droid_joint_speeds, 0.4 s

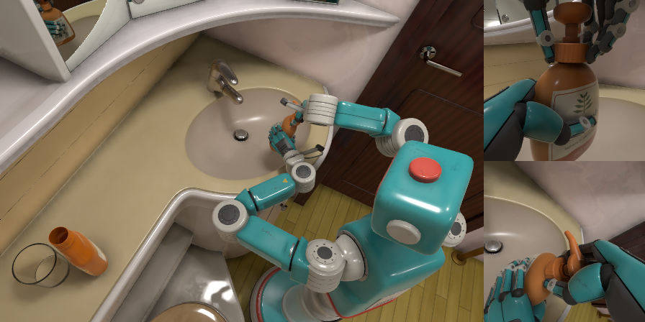R joints 128 -6 -89 62 -99 101 -66, 413 64 992, 13 25 -96, 71 -69 -8, 24, tips 11 15 82, 14 48 83, 2 48 83, -8 40 80, -18 43 72. L joints 77 46 -72 133 -2 -87 123, 424 78 929, 75 -41 -52, -66 -58 -49, 35, tips 22 -8 81, 13 -54 83, 2 -52 83, -9 -50 80, -18 -46 72. Torso joints 225. Camera 6 412 1630, 44 -24 -87, -31 -94 10

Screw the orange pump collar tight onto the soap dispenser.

[-0.02, -0.20, -0.03, -0.44, 0.03, 0.10, 0.10, 0.87, -0.001, 0.011, -0.010, 0.002, -0.007, -0.005, 0.003, -0.003, 0.000, 0.000, -0.007, -0.003, 0.000, 0.000, 0.000, -0.04, -0.35, -0.06, -0.21, -0.38, -0.55, 0.04, 0.69, 0.000, 0.000, 0.000, 0.000, 0.000, 0.000, 0.000, 0.000, 0.000, 0.000, 0.000, 0.000, 0.000, 0.000, 0.000, 0.000]
